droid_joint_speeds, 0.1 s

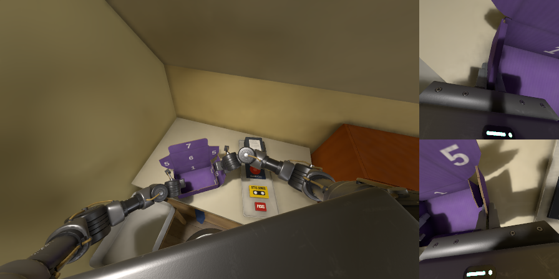R joints 27 29 -54 92 -47 -58 100, 495 -181 109, 38 8 -92, 3 -100 -7, 2. L joints 33 16 -84 72 -10 -58 95, 495 102 22, 48 3 -87, 5 -100 0, 9. Torso joints 945. Base. Camera 121 -19 875, 61 -15 -78, -24 -97 0

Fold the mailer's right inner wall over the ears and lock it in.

[0.06, -0.04, -0.08, 0.00, -0.04, -0.04, 0.11, 1.00, 0.00, -0.01, 0.00, -0.01, 0.00, 0.00, 0.00, 0.93, 0.000, 0.000, 0.000, 0.00]
